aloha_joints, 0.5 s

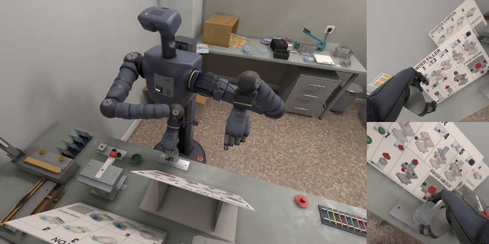R joints 79 -13 -95 105 43 -101 104, 348 185 83, 0 0 -100, 98 19 0, 50, tips 15 15 124, 24 80 125, 6 79 125, -10 40 63, -21 39 56. L joints 143 104 -96 132 89 -103 36, 331 421 311, 0 -1 -100, -99 -17 0, 29, tips 15 -17 124, 15 -77 125, 6 -43 74, -10 -41 66, -22 -39 59. Torso joints 665. Base. Camera 752 461 811, -62 -33 -72, -48 88 0
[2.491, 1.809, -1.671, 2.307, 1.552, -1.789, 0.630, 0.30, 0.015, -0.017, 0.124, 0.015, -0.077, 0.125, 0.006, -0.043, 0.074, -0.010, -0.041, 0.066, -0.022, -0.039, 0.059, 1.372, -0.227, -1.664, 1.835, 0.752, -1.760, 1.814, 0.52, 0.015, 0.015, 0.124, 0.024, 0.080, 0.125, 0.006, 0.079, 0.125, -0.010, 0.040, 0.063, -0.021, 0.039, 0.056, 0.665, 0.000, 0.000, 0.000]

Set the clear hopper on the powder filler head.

[2.482, 1.808, -1.661, 2.308, 1.554, -1.788, 0.632, 0.30, 0.015, -0.017, 0.124, 0.015, -0.077, 0.125, 0.006, -0.043, 0.074, -0.010, -0.041, 0.065, -0.021, -0.039, 0.059, 1.598, -0.212, -1.538, 1.878, 0.985, -1.781, 1.823, 0.37, 0.016, 0.034, 0.121, 0.023, 0.068, 0.124, 0.006, 0.069, 0.123, -0.010, 0.041, 0.057, -0.021, 0.041, 0.052, 0.665, 0.000, 0.000, 0.000]
